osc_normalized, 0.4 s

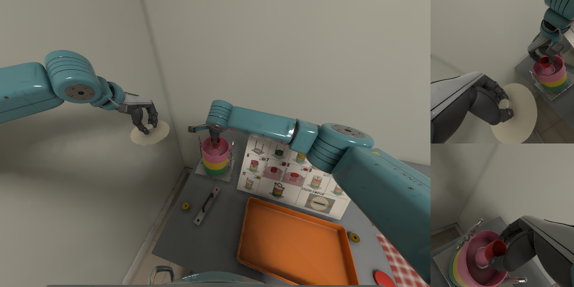R 572 1 200, 0 0 -100, 100 -2 0, 37, tips 15 17 125, 21 69 125, 4 69 125. L 500 217 327, 0 0 -100, -97 26 0, 20, tips 16 -28 124, 22 -63 125, 4 -63 125. Base. Head 0 46. Camera 134 0 629, 69 0 -72, 0 -100 0

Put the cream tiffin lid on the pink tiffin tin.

[0.002, 0.000, -0.035, 0.000, 0.000, 0.000, 0.53, 0.000, 0.000, 0.000, 0.000, 0.000, 0.000, 0.000, 0.000, 0.000, 0.000, 0.000, 0.000, 0.000, 0.000, 0.000, 0.89, 0.000, 0.000, 0.000, 0.000, 0.000, 0.000, 0.000, 0.000, 0.000, 0.000, 0.000, 0.000, 0.000, 0.000]
